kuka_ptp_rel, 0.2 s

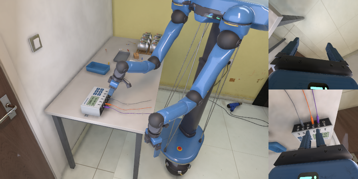R joints -20 35 78 -18 -101 54, 651 -75 155, 27 -22 -94, 63 77 0, 21. L joints 14 23 78 0 -101 -14, 561 335 34, 0 0 -100, 0 100 0, 94. Torso joints 691. Base. Camera 928 803 887, -36 -71 -61, -90 43 4

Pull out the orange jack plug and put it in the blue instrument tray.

R: PTP_REL {A1 0.02, A2 -0.02, A3 0.25, A4 -0.01, A5 -0.20, A6 -0.09}
L: PTP_REL {A1 -0.04, A2 -0.04, A3 0.26, A4 0.00, A5 -0.22, A6 0.04}
SET_torso({t1 -17.7})
